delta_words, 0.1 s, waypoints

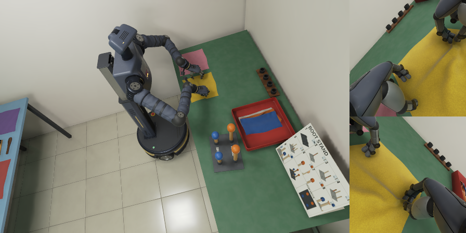R -90 1474 1064, 0 100 0, 93 0 36, 0, tips 17 48 121, 23 62 124, 6 64 124, -10 43 56, -22 42 51. L -126 1467 1239, 0 100 1, -100 0 5, 50, tips 15 -14 124, 24 -79 125, 6 -79 125, -10 -40 66, -21 -39 59. Base. Camera 1489, -18 84 51, 98 21 0

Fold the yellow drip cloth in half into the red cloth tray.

R down 1 tipleft 1t500507497i499496499m500498499r499500501l500500500 L down 7 tipaway 0 open 1t500500500i500500500m500499500r500500500l500500500 B499500500
